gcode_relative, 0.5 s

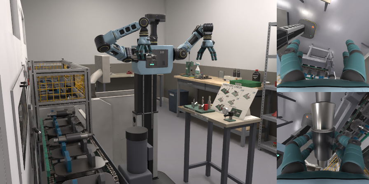R 350 -217 512, 0 0 -100, 44 -90 0, 43, tips 19 -29 130, 19 30 131, -19 30 131, -19 -29 131. L 352 290 495, 0 0 -100, 95 31 0, 112, tips 19 66 131, 19 -66 131, -19 -66 131, -19 66 131. Base. Camera 1807 -867 568, -91 38 -18, 39 92 -1

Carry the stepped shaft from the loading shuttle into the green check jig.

T1 G91 G1 X0.0 Y0.4 Z0.0 A0.0 B0.0 C0.0 S28.1
T2 G91 G1 X0.0 Y0.4 Z-0.1
M100 (base) -27.2 75.1 18.2
